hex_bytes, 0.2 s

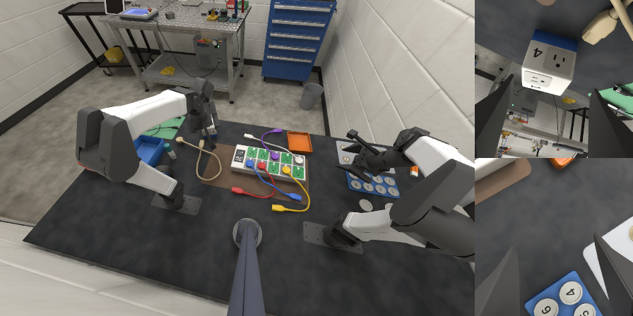R 416 524 352, -19 88 43, 52 -28 81, 75. L -138 520 498, -5 83 56, -97 9 -22, 75. Camera 633, 0 83 56, 100 0 0

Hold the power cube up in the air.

8008008008008008000007DA78D8EC8147FE860000
